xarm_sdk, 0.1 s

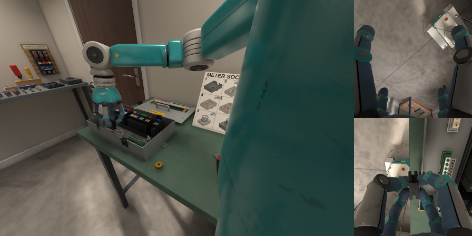R 515 -274 139, 0 15 -99, -70 -70 -11, 16, tips 0 -13 121, 16 0 122, 0 17 123, -14 0 123. L 495 218 447, 0 0 -100, 0 -100 0, 126, tips 0 73 123, 73 0 123, 0 -73 123, -73 0 123. Base. Head -60 30. Camera 123 -78 368, 43 -75 -50, -87 -50 0
right.set_servo_cartesian([514.7, -274.1, 139.5, -173.8, 6.0, -44.4])
right.set_gripper_position(108)
right.move_thumb(0.0, -12.9, 121.0)
right.move_index(15.7, 0.0, 122.3)
right.move_middle(0.0, 16.5, 122.7)
right.move_ring(-13.6, 0.0, 122.5)
left.set_servo_cartesian([495.5, 217.6, 446.6, 180.0, 0.2, 0.0])
left.set_gripper_position(850)
left.move_thumb(0.0, 72.7, 123.1)
left.move_index(72.8, 0.0, 123.1)
left.move_middle(0.0, -72.8, 123.1)
left.move_ring(-72.8, 0.0, 123.1)
base.move(0.0, 0.0, 0.0)
head.move(-60.0, 30.0)

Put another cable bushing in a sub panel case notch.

right.set_servo_cartesian([513.7, -274.2, 140.0, -173.8, 6.0, -44.4])
right.set_gripper_position(5)
right.move_thumb(1.0, 15.2, 100.5)
right.move_index(-28.3, 2.0, 64.2)
right.move_middle(1.0, -27.5, 60.2)
right.move_ring(29.4, 2.0, 66.5)
left.set_servo_cartesian([494.1, 217.5, 447.2, 180.0, 0.0, 0.0])
base.move(53.9, 0.0, 0.1)
